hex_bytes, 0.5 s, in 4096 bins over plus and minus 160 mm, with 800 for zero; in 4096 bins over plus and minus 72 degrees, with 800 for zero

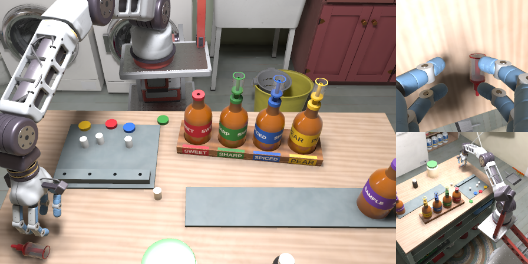R -357 770 434, 2 98 -19, -20 -18 -96, 38, tips 19 -27 146, 18 27 146, -18 28 147, -18 -27 147. Base. Camera 862, 1 73 68, 100 -1 0

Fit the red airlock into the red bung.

76E93E90D7FB7537ECB1A800800800800800800800800800800800800800800800
